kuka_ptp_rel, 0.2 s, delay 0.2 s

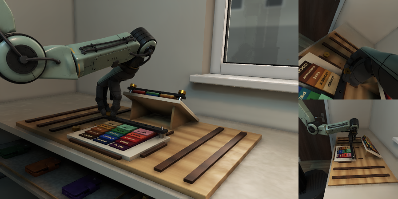R joints 31 22 82 39 -106 -87, 564 -150 72, 0 1 -100, 39 92 1, 17, tips 20 38 148, 31 74 150, 8 74 149, -13 48 76. Torso joints 700. Camera -166 -533 277, 93 31 -20, 32 -95 3

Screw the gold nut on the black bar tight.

PTP_REL {A1 0.36, A2 -5.06, A3 7.70, A4 -1.82, A5 7.37, A6 13.88}
GRIP(2.8)
SET_ring({ring_x 0.0, ring_y 1.0, ring_z -2.8})
